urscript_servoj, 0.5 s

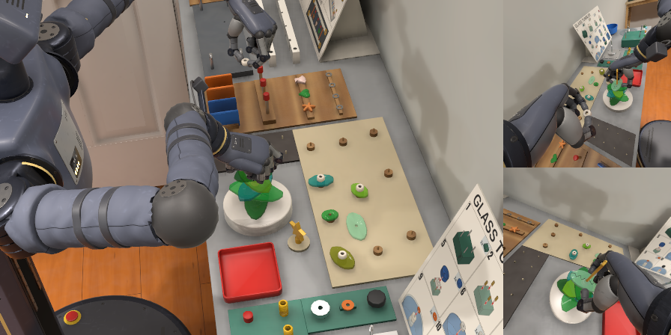R joints 112 27 -108 127 60 -71 119, 455 -3 940, 3 26 -97, 100 -8 0, 19, tips 16 23 107, 17 71 109, 6 44 74, -10 40 66, -21 39 59. L joints 89 63 -64 110 111 -74 14, 460 179 1056, -23 -25 -94, -74 67 0, 4, tips 18 -33 106, 19 -60 108, 7 -44 67, -10 -41 60, -21 -41 54. Torso joints 604. Camera 459 -1107 2012, -1 72 -69, 99 -7 -8
servoj([1.9553, 0.4656, -1.8787, 2.2181, 1.0460, -1.2454, 2.0752]) # right
rq_move(205) # right
set_thumb([0.016, 0.023, 0.107]) # right
set_index([0.017, 0.071, 0.109]) # right
set_middle([0.006, 0.044, 0.074]) # right
set_ring([-0.010, 0.040, 0.066]) # right
set_little([-0.021, 0.039, 0.059]) # right
servoj([1.5498, 1.0965, -1.1210, 1.9254, 1.9292, -1.2884, 0.2494]) # left
rq_move(244) # left
set_thumb([0.018, -0.033, 0.106]) # left
set_index([0.019, -0.060, 0.108]) # left
set_middle([0.007, -0.044, 0.067]) # left
set_ring([-0.010, -0.041, 0.060]) # left
set_little([-0.021, -0.041, 0.054]) # left
set_torso([0.604])

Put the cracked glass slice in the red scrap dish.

servoj([1.9553, 0.4663, -1.8785, 2.2162, 1.0469, -1.2445, 2.0729]) # right
rq_move(244) # right
set_thumb([0.016, 0.026, 0.105]) # right
set_index([0.018, 0.065, 0.105]) # right
set_middle([0.006, 0.044, 0.070]) # right
set_ring([-0.010, 0.040, 0.062]) # right
set_little([-0.020, 0.039, 0.056]) # right
rq_move(250) # left
set_thumb([0.018, -0.033, 0.105]) # left
set_index([0.018, -0.057, 0.106]) # left
set_middle([0.007, -0.043, 0.068]) # left
